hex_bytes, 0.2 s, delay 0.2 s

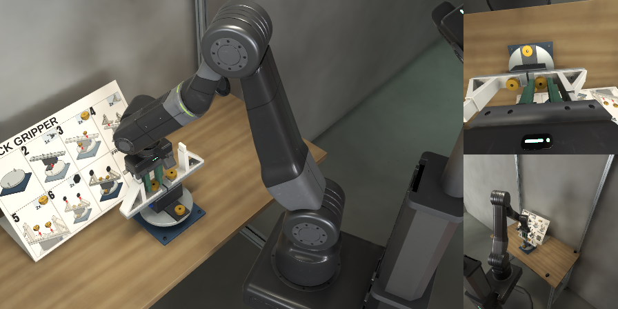R -193 981 872, 0 100 1, -69 0 -72, 25. Base. Camera 1131, 0 71 70, 100 0 0

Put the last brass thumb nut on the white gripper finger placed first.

7FF7FA801814809DB4FFF800800800
